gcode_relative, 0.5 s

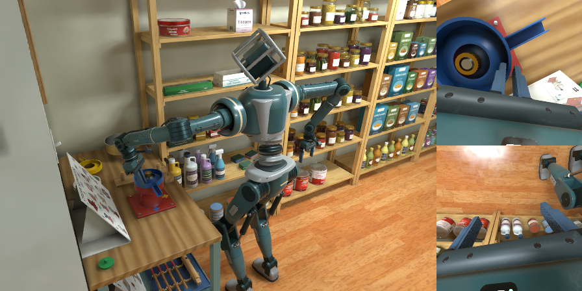R -4 -449 756, -1 0 -100, 0 100 0, 110. L 201 595 940, -27 -18 -94, -60 80 2, 13. Base. Camera -937 1218 1751, 65 -62 -45, -69 -72 0

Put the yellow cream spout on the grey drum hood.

T2 G91 G1 X61.7 Y-18.1 Z30.8 A0.0 B0.3 C18.4 S19.3
